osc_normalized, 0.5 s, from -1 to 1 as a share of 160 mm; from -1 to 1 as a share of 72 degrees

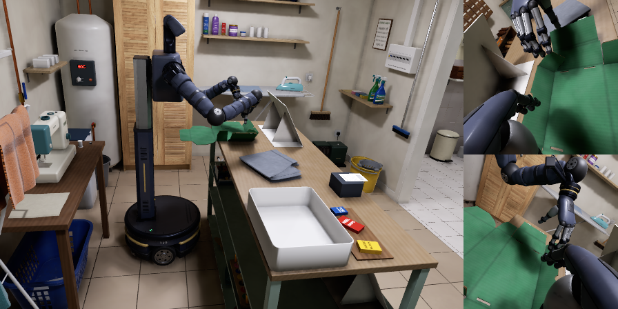R 503 -124 154, -8 16 -98, 7 99 15, 96, tips 15 -13 123, 21 104 125, 4 106 126, -12 107 121, -28 105 102. L 507 85 122, -7 2 -100, -56 83 6, 96, tips 15 12 123, 21 -106 124, 4 -106 126, -13 -107 122, -28 -104 102. Base. Camera 2 -2078 769, 20 90 -40, 98 -19 7

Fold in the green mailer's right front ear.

[0.082, 0.436, -0.468, -0.083, 0.039, 0.005, -1.00, 0.000, 0.000, 0.000, 0.000, 0.000, 0.000, 0.000, 0.000, 0.000, 0.000, 0.000, 0.000, 0.000, 0.000, 0.000, 0.363, 0.372, -0.057, 0.060, 0.056, 0.466, -1.00, 0.000, 0.000, 0.000, 0.000, 0.000, 0.000, 0.000, 0.000, 0.000, 0.000, 0.000, 0.000, 0.000, 0.000, 0.000, 0.000, 0.000, 0.000]
